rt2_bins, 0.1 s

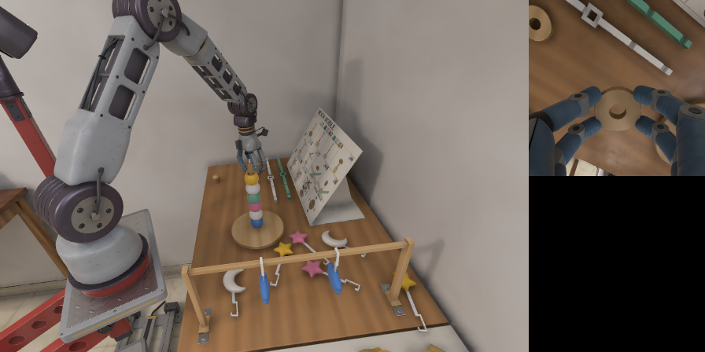R 781 245 869, 4 -1 -100, 24 -97 2, 32, tips 19 -23 146, 18 25 146, -18 28 146, -18 -25 146. Base. Camera 457 -575 1382, 35 77 -53, 89 -45 -8

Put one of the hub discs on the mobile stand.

0 122 116 145 128 129 131 220 128 128 128 128 128 128 128 128 128 128 128 128 128 128 128
